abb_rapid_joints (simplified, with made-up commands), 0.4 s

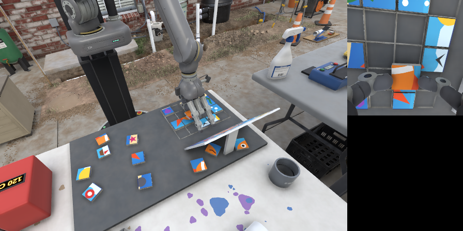R joints -34 53 -10 97 4 32 11, 583 252 50, 7 -1 -100, 100 -1 7, 39, tips 0 -32 158, 30 119 162, 0 31 160, -30 114 165. Torso joints 812. Base. Camera 1075 -62 590, -66 30 -69, 48 87 -8
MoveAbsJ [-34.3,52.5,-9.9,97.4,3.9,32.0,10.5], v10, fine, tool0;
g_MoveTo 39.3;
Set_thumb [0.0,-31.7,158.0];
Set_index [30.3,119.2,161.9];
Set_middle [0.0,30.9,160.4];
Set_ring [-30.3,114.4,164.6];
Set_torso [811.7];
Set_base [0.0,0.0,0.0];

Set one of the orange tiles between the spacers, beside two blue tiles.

MoveAbsJ [-36.4,54.8,-10.2,94.2,4.7,32.6,13.3], v80, fine, tool0;
g_MoveTo 24.3;
Set_thumb [0.0,-29.3,157.0];
Set_index [30.3,119.4,162.0];
Set_middle [0.0,28.1,159.4];
Set_ring [-30.3,114.5,164.5];
